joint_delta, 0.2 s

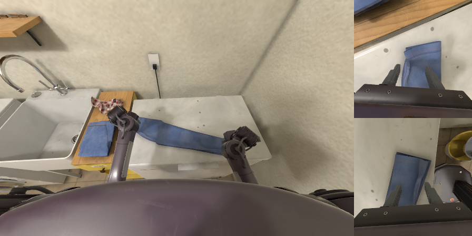R joints -18 13 -11 122 64 -97 34, 357 -269 931, 17 -1 -99, -97 -15 -17, 55. L joints 2 0 -3 103 51 -93 19, 479 253 930, 23 -5 -97, 89 -40 23, 60. Torso joints 863. Base. Head 0 56. Camera 124 0 1562, 56 0 -83, 0 -100 0

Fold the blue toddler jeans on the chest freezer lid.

R498454548493466512380500 L513482534484447504426500 B500500500
